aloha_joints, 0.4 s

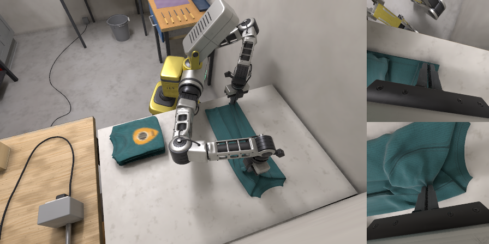R joints -9 105 19 97 -74 98 -17, 364 -467 38, 0 0 -100, 49 -87 0, 3. L joints 122 -2 -95 100 121 -80 36, 281 -93 26, 0 1 -100, 88 47 0, 5. Torso joints 147. Base. Camera 165 -817 856, -13 55 -83, 98 18 -3
[2.133, -0.039, -1.657, 1.743, 2.116, -1.392, 0.621, 0.04, -0.153, 1.833, 0.340, 1.700, -1.291, 1.710, -0.297, 0.03, 0.147, 0.000, 0.000, 0.000]

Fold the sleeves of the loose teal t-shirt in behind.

[2.136, -0.052, -1.647, 1.749, 2.121, -1.386, 0.642, 0.15, -0.128, 1.809, 0.330, 1.719, -1.307, 1.720, -0.287, 0.19, 0.147, 0.000, 0.000, 0.000]
